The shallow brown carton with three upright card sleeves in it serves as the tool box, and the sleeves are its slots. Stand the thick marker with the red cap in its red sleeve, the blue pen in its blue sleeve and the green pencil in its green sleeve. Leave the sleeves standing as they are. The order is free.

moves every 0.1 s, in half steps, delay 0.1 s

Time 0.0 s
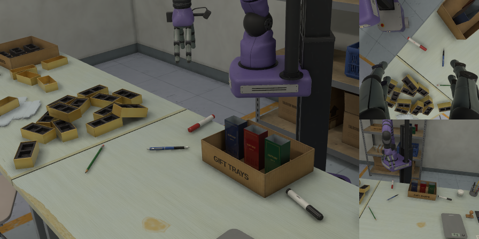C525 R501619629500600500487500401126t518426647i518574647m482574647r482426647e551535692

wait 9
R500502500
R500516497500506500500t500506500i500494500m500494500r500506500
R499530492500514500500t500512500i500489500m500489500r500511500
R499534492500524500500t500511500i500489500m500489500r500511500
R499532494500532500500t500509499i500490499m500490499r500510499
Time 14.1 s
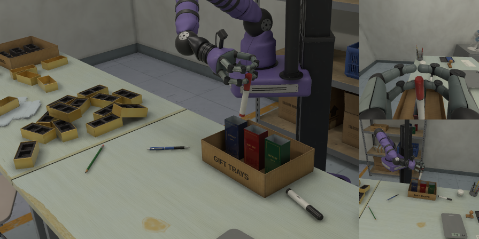C525 R549616555570516430429500429001t518488628i518505627m482515630r482485630e512568673

R522532484488500489500
R508542496495500494500
R500548500497500498500
R499556502
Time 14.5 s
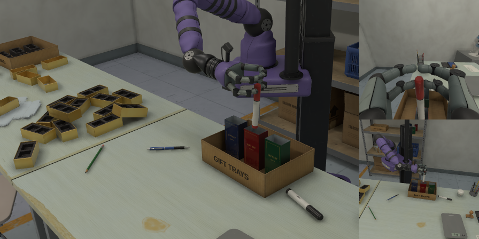C525 R552625553570508429429500429001t518488628i518505627m482515630r482485630e507578669

R500566500
R500574500
R500578500e487552480
R498572499e492546481
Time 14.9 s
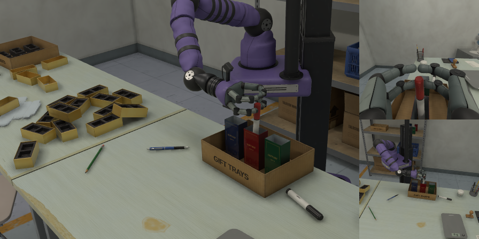C525 R552641553570508429429500429001t518488628i518505627m482515630r482485630e503589666

R498556499
R500538500
R502520501
hold
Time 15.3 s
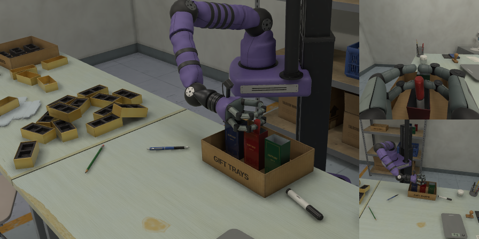C525 R552650553570508429429499429001t518488628i518505627m482515630r482485630e502595664

hold
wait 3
Rt500497500i500505501m500497498r500503498
Rt500492502i500512503m500503500r500496500
Rt500490503i500516504m500508501r500492501
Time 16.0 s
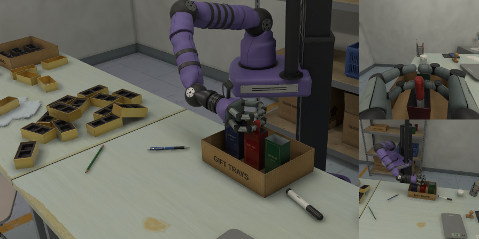C525 R552650553570508429429500429005t518487629i518508628m482515630r482485630e502595664

Rt500492502m500508501r500492501
Ri500508501
hold
hold
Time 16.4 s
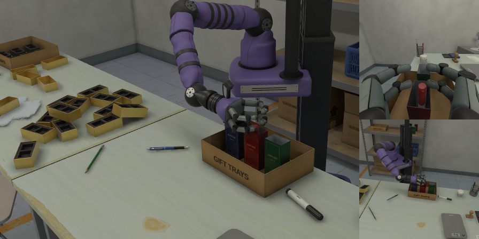C525 R552650553570508429429500429029t518477631i518522631m482523631r482477631e502595664

hold
hold
hold
hold
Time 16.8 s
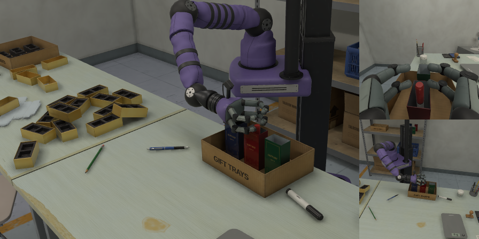C525 R552650553570508429429500429030t518477631i518523631m482523631r482477631e502595664

hold
R500476500
R496456502502498501500
R479456514510494510500
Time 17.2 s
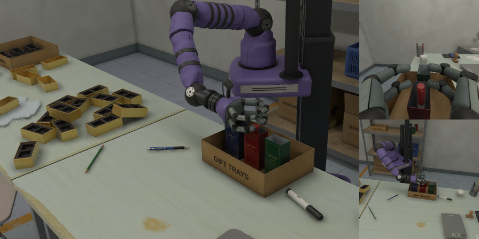C525 R552647553570508429429500429030t518477631i518523631m482523631r482477631e503591665

R463470525517490518500
R457484527519486522500
R454500528520484523500
R454510528522484524500
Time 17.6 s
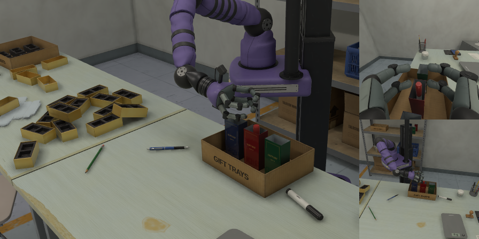C525 R543642559574527438436499424030t518477631i518523631m482523631r482477631e509578666

R457514527521484526500
R458516526518484526500
R458516526518484526500
R459518527517484528500
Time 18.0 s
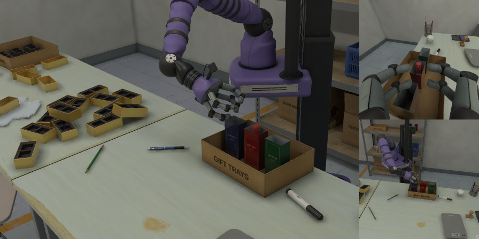C525 R533646565573549452445500416030t518477631i518523631m482523631r482477631e514575663

R461520525515486529500
R459522524515486529500
R461522525515484529500
R461524525515484529500
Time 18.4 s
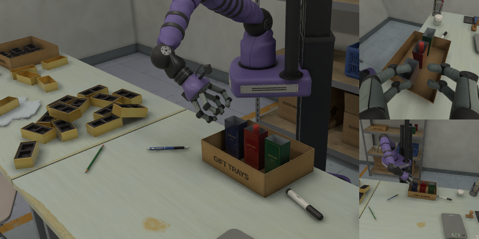C525 R524652571564569468456499410030t518477631i518523631m482523631r482477631e518574659

R463524525513484530500
R465528523513484530500
R465528523511486531500
R465530523511486531500
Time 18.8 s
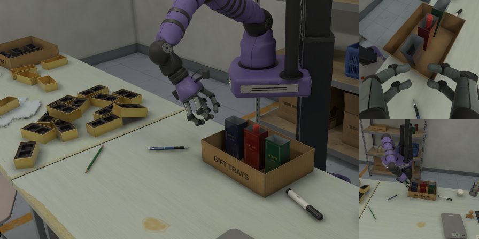C525 R515658578550585482467500406030t518477631i518523631m482523631r482477631e522574656

R465530523510484530500
R467534523509484532500
R470536523507486533500
R470536523506486532500
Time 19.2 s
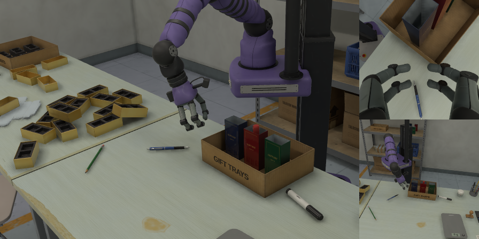C525 R507666583529595493478500402030t518477631i518523631m482523631r482477631e526572653

R471538521506484532500
R477542517504486531500
R482544514502488527500
R484544511503492520500
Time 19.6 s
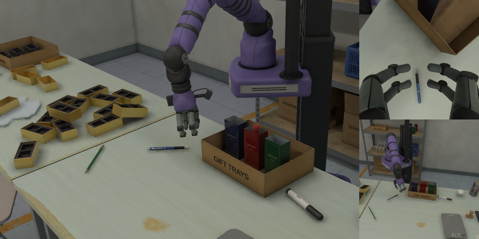C525 R500675587507600499489499401030t518477631i518523631m482523631r482477631e531571651

R490538507502496511500
R498522503
hold
hold
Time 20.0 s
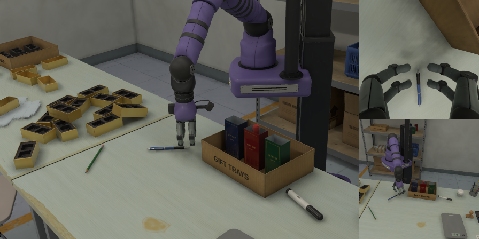C525 R498682589500600500492500400030t518477631i518523631m482523631r482477631e532572649

hold
R503512502t500502500i500498500m500498500r500502500
R508524503t500505498i500494498m500494498r500506498
R506528502t500503500i500498500m500498500r500502500
